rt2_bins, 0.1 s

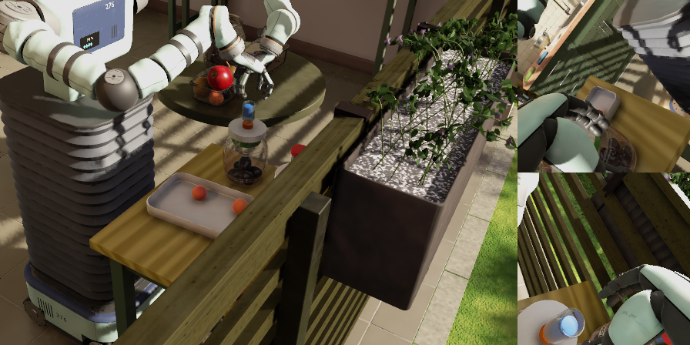R 504 90 273, -1 0 -100, 89 46 -1, 57, tips 13 5 105, 18 74 106, 3 74 105. L 433 217 205, 0 0 -100, 23 97 -1, 50, tips 12 -8 105, 18 -70 105, 4 -71 106. Base. Camera 1127 -1040 939, -37 73 -58, 86 50 8

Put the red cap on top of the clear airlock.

0 137 115 121 129 129 114 47 128 128 128 128 128 128 128 128 128 128 128 128 128 128 128 97 128 128 128 128 128 128 128 128 128 128 128 128
